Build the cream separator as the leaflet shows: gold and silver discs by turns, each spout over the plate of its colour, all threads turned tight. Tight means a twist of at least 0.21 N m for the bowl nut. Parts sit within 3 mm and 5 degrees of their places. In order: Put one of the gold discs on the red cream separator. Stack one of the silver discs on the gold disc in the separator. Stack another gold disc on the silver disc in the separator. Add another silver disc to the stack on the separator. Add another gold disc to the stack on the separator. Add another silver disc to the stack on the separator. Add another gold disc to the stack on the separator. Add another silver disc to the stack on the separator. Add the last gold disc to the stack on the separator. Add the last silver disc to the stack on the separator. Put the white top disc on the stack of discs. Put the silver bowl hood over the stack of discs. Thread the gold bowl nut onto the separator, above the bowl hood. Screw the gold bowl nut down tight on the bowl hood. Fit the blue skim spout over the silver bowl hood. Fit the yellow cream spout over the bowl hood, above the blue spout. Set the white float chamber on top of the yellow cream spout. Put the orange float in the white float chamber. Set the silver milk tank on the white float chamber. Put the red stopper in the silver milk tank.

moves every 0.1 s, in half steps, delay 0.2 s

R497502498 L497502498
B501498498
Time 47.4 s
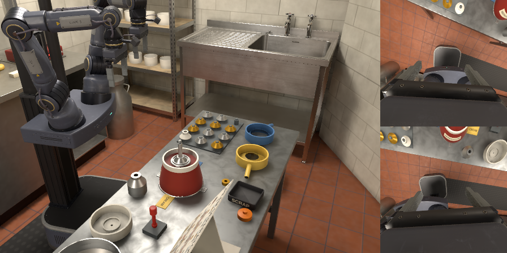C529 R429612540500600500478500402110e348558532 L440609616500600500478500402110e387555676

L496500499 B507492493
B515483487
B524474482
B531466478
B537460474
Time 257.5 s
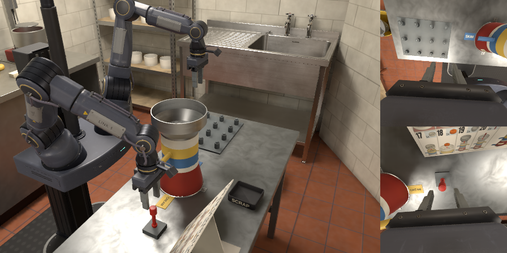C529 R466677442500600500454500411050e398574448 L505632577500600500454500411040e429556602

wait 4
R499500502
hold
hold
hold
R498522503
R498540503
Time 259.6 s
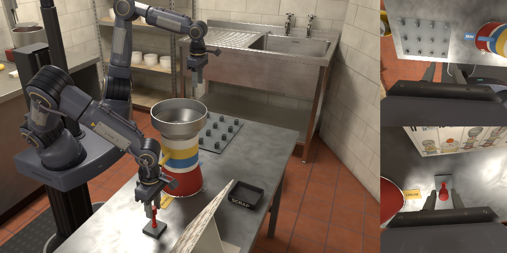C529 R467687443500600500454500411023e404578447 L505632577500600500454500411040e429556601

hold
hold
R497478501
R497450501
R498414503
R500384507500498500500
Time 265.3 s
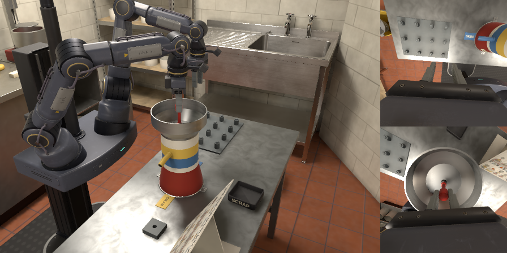C529 R487625505500600500504500400022e412569475 L505632577500600500454500411040e429556601

R496502499500500500500
hold
hold
hold
R497498501
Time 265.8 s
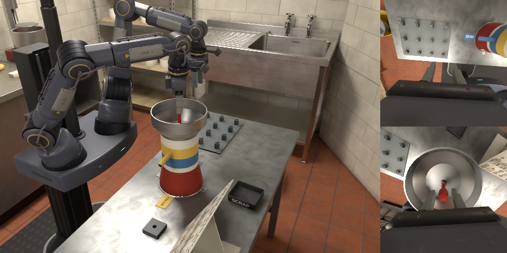C529 R487626505499600500504500400045e413569475 L505632577500600500454500411040e429556601

R497482501
R494462498
R480448484500502500500
R462446467500506500500
R435458442500520500500
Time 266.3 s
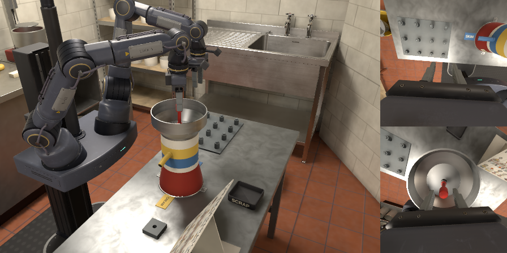C529 R487621505499600500504500400045e413569476 L505632577500600500454500411040e429556601

R411470421500536500500
R399482410500548500500
R399490410500552500500
R402496412500546500500
R406500415500538500500
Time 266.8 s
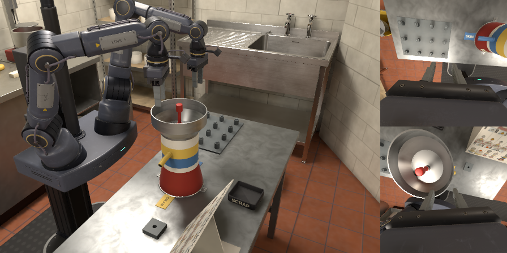C529 R467611486500600500476500403045e386559467 L505632577500600500454500411040e429556601

R427502436500522500500
R450504456
R477502480
R492502494
hold
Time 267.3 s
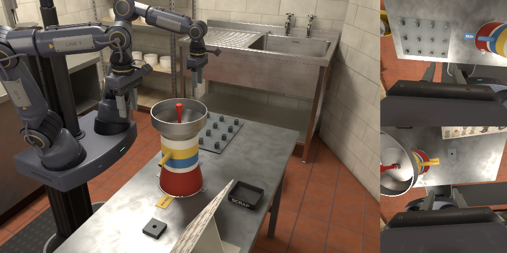C529 R449611469501600500454501411045e368557465 L505632577500600500454500411040e429556601

hold
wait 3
R499502502
hold
hold
R496500502
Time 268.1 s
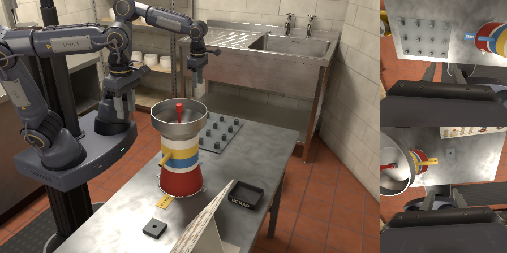C529 R449611468500600500454500411045e368557465 L505632577500600500454500411040e429556601

hold
hold
hold
hold
hold
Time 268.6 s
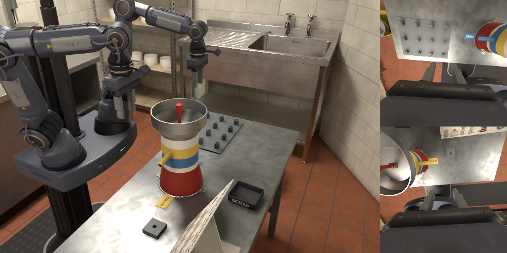C529 R449611469500600500454500411045e368557465 L505632577500600500454500411040e429556601

hold
hold
hold
hold
hold
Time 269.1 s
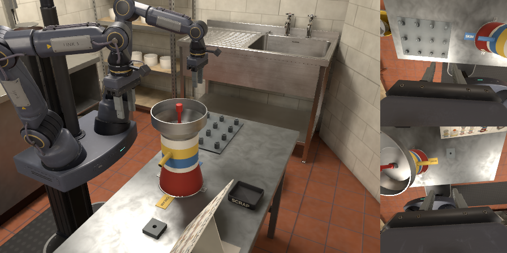C529 R449611469500600500454500411045e368557465 L505632577500600500454500411040e429556601

done
